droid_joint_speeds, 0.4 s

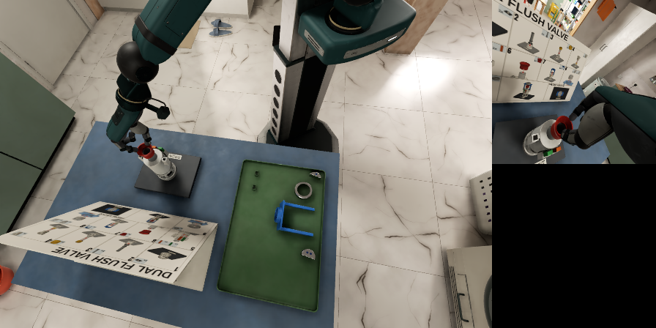R joints 83 47 74 22 0, 162 -703 1058, 0 0 -100, 13 -99 0, 11, tips 15 28 124, 16 64 125, 6 44 74. Torso joints 733. Base. Camera 562 -524 1582, -39 10 -91, 41 91 -7

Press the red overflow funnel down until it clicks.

[0.00, 0.08, -0.01, -0.07, 0.00, 0.88, 0.000, 0.000, 0.000, 0.000, 0.000, 0.000, 0.000, 0.000, 0.000, 0.000, 0.000, 0.000, 0.000]
